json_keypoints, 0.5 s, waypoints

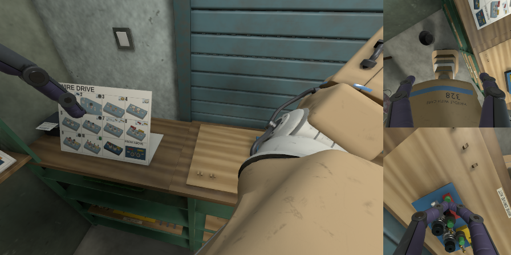R -97 -648 98, 0 0 -100, 18 98 0, 0, tips 0 -4 146, 0 8 147. L 279 -48 437, 0 0 -100, 0 -100 0, 126, tips 0 75 146, 0 -74 147. Base. Head -54 40. Camera 66 -75 543, 45 -62 -65, -81 -58 0
{"right": {"points": [-97.2, -647.8, 217.9, -98.9, -657.7, 98.0, -95.2, -638.1, 97.9], "thumb": [0.0, -4.1, 146.1], "index": [0.0, 7.9, 146.5]}, "left": {"points": [279.5, -48.7, 557.1, 279.3, -121.3, 436.8, 279.3, 24.8, 437.4], "thumb": [0.0, 74.6, 146.0], "index": [0.0, -74.0, 146.6]}, "base": [0.0, 0.0, 0.000], "head": [-0.948, 0.700]}

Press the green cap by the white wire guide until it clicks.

{"right": {"points": [-67.5, -635.7, 298.0, -75.2, -677.7, 178.1, -59.6, -594.2, 177.9], "thumb": [0.0, -41.5, 146.0], "index": [0.0, 43.1, 146.3]}, "left": {"points": [278.8, -46.1, 557.5, 278.6, -118.9, 437.4, 278.6, 27.2, 437.7]}, "base": [0.1, 0.1, 0.000], "head": [-0.947, 0.700]}
